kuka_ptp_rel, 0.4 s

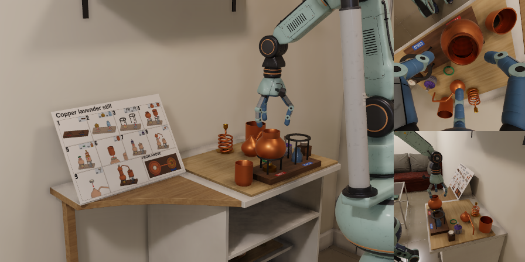R joints -9 -2 123 -1 50 -22, 334 58 201, 0 1 -100, 85 53 0, 92, tips 0 -54 146, 47 27 146, -47 27 147. Torso joints 256. Base. Camera -761 1359 640, 72 -64 -27, -66 -75 0

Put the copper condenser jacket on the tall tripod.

PTP_REL {A1 9.25, A2 8.39, A3 -11.01, A4 1.76, A5 2.52, A6 -10.26}
GRIP(93.9)
